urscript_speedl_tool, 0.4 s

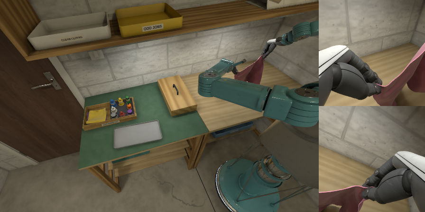R 661 526 878, -17 99 0, 2 1 100, 0, tips 15 42 125, 22 50 126, 4 46 124. L 489 609 828, 69 72 3, 5 0 -100, 0, tips 13 -40 125, 22 -49 125, 5 -50 126. Base. Camera 1609, -4 75 66, 100 6 0

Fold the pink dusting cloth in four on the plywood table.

speedl(in_tool([-0.034, 0.060, 0.015, 0.07, 0.28, -0.28]), a=5) # right
rq_move(255) # right
set_thumb([0.000, 0.000, 0.000]) # right
set_index([0.000, 0.000, 0.000]) # right
set_middle([0.000, 0.000, 0.000]) # right
speedl(in_tool([0.041, -0.055, -0.041, 0.08, -0.56, -0.15]), a=5) # left
rq_move(255) # left
set_thumb([0.000, 0.000, 0.000]) # left
set_index([0.000, 0.000, 0.000]) # left
set_middle([0.000, 0.000, 0.000]) # left
set_base([0.000, 0.000, 0.000])
